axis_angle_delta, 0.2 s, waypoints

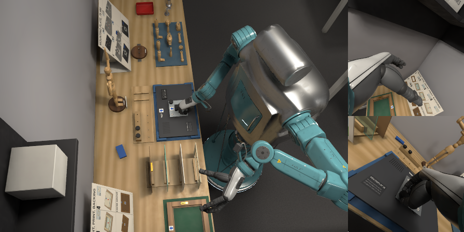R 311 -216 53, -1 1 -100, 95 -30 -1, 7, tips 7 31 123, 19 62 125, 7 44 66. L 510 310 608, 79 -37 -49, -37 -92 11, 96, tips 15 12 123, 21 -106 124, 4 -106 125. Base. Camera 705 472 1591, -19 -40 -90, -92 38 3

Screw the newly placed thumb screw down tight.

right position: -0.1 -0.1 0.1; rotation: -0.05 0.01 -1.00 10.8; gripper: 0.0; thumb: 1.5 2.9 -1.2; index: 0.2 -2.6 -1.3; middle: 0.0 0.0 -0.2
left position: 0.0 0.0 0.0; rotation: 0.07 0.89 0.44 0.1
base: 0.0 0.0 0.0
